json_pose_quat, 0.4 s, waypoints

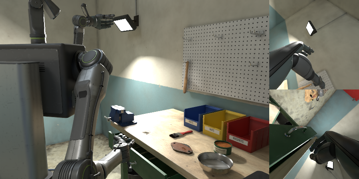R 333 -336 171, 93 -36 -2, 34 89 -30, 5, tips 18 44 148, 28 67 149, 7 67 149, -12 48 79, -26 47 71. L 685 -114 920, 40 -91 13, -92 -40 1, 114, tips 18 13 147, 25 -124 148, 5 -124 149, -15 -125 145, -33 -123 122. Camera -719 -618 672, 96 23 -18, 24 -97 -1
{"right": {"position": [0.333, -0.336, 0.171], "rotation": [0.662, 0.023, 0.713, -0.231], "gripper": 0.005, "thumb": [0.018, 0.044, 0.148], "index": [0.028, 0.067, 0.149], "middle": [0.007, 0.067, 0.149], "ring": [-0.012, 0.048, 0.079], "little": [-0.026, 0.047, 0.071]}, "left": {"position": [0.685, -0.114, 0.920], "rotation": [0.414, 0.554, -0.357, 0.628], "gripper": 0.114, "thumb": [0.018, 0.013, 0.147], "index": [0.025, -0.124, 0.148], "middle": [0.005, -0.124, 0.149], "ring": [-0.015, -0.125, 0.145], "little": [-0.033, -0.123, 0.122]}}

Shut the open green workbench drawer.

{"right": {"position": [0.242, -0.376, 0.074], "rotation": [0.631, 0.050, 0.724, -0.273], "little": [-0.025, 0.047, 0.071]}, "left": {"position": [0.685, -0.115, 0.920]}}
